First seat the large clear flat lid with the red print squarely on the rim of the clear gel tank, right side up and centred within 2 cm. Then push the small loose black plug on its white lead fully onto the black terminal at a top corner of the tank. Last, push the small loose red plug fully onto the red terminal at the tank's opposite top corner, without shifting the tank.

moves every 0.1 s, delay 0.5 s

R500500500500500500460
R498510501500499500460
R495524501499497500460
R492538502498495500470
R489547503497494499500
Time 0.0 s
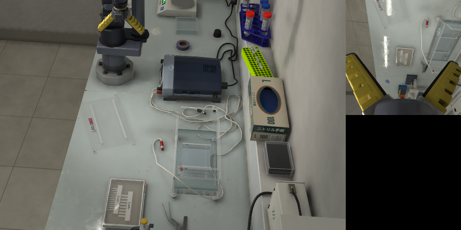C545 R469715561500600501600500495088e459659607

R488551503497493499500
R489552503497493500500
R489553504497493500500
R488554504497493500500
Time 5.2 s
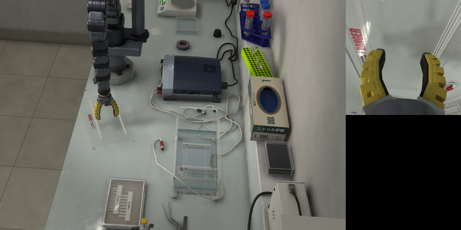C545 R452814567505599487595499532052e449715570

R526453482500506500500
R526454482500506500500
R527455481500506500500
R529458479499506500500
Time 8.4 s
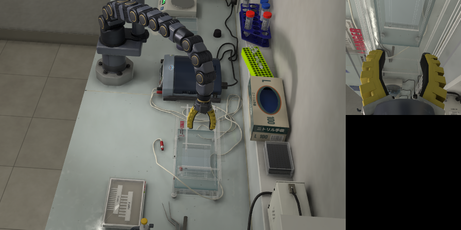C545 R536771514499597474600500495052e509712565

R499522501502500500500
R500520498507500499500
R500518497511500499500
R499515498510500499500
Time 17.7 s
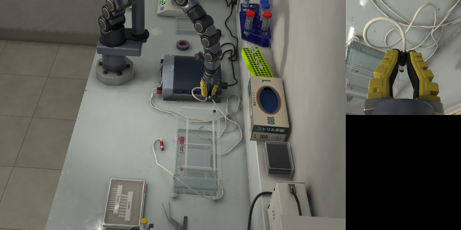C545 R548784571500600500597500523006e520702595

R501510494
R500504498
hold
hold
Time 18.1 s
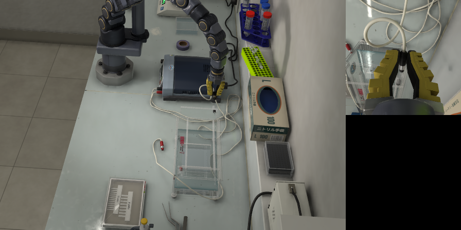C545 R551781567500600500600500497006e520703593

hold
R499498499500501500500
R498498497
R498498495
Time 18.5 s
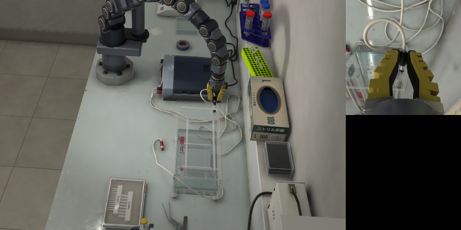C545 R551784564500600500600500495006e521706590

R499499495
R500500494
R500500494
R500500494
R500500494
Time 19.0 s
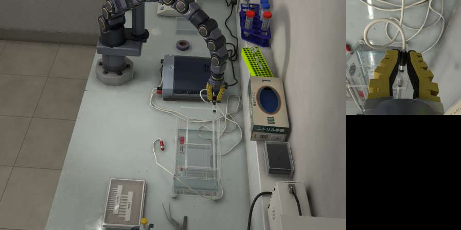C545 R551783564500600500600500494006e520706590

R499500494
R499500494
R500500495
hold
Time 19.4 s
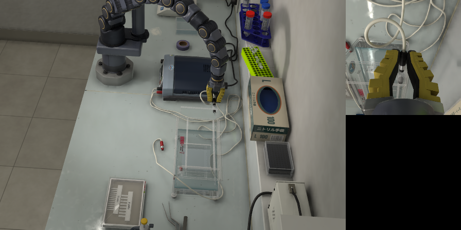C545 R551783561500600500600500494006e520706588

hold
R499500499
R499501497
R499501495
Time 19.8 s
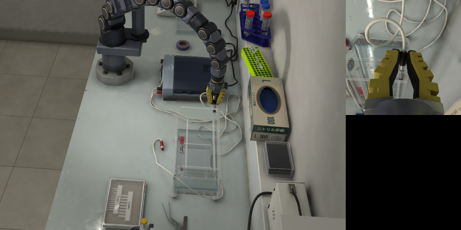C545 R551783559500600500600500494005e519707585

R499501492
R498501490
R498501491
hold
hold
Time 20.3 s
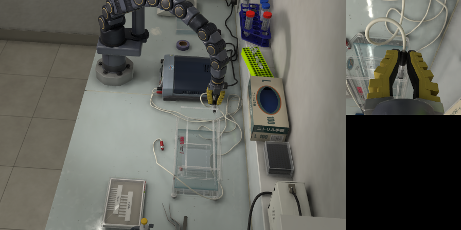C545 R551783558500600500600500494006e519708584

hold
hold
R499499498
R500498501
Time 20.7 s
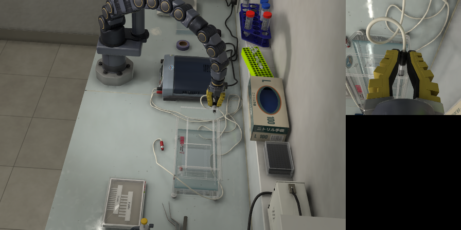C545 R551784556500600501600500494006e519709583

hold
R500499501
hold
hold
R500499501500500500517
